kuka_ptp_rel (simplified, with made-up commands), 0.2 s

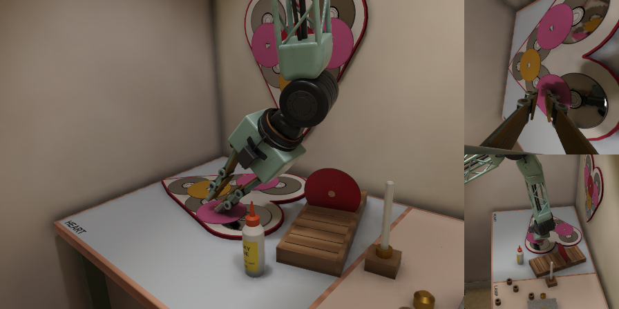R joints -1 57 113 -105 -44 105, 703 236 44, -7 67 -74, 7 -74 -67, 20. Torso joints 230. Camera 192 -330 411, 67 67 -32, 69 -72 -6

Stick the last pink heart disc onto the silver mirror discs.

PTP_REL {A1 0.22, A2 0.30, A3 -0.13, A4 -0.03, A5 0.00, A6 -0.26}
